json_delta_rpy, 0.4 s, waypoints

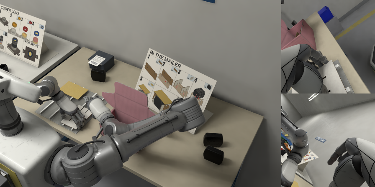R 462 69 228, 44 66 -61, 14 62 77, 41, tips 12 11 134, 16 90 135, 7 47 80, -11 44 71. L 465 231 19, 0 -3 -100, -4 100 -3, 101, tips 9 11 133, 25 -107 135, 7 -107 135, -11 -108 131. Base. Camera -267 -675 1257, 61 40 -68, 53 -85 -1

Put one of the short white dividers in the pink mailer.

{"right": {"position": {"x": 0.1, "y": 0.2, "z": 0.0}, "thumb": {"thumb_x": 0.2, "thumb_y": 0.2, "thumb_z": 0.0}, "index": {"index_x": 0.0, "index_y": 0.5, "index_z": 0.1}, "middle": {"middle_x": 0.0, "middle_y": 0.2, "middle_z": -0.4}, "ring": {"ring_x": 0.0, "ring_y": 0.0, "ring_z": 0.1}}, "left": {"position": {"x": -0.1, "y": 0.7, "z": 15.4}, "rotation": {"roll": -0.1, "pitch": 0.1, "yaw": 0.0}, "grip": 0.83, "thumb": {"thumb_x": -0.1, "thumb_y": -11.9, "thumb_z": 2.7}, "index": {"index_x": -0.1, "index_y": 5.2, "index_z": 1.1}, "middle": {"middle_x": -0.1, "middle_y": 2.7, "middle_z": 0.2}, "ring": {"ring_x": 0.0, "ring_y": 1.0, "ring_z": -0.1}}}
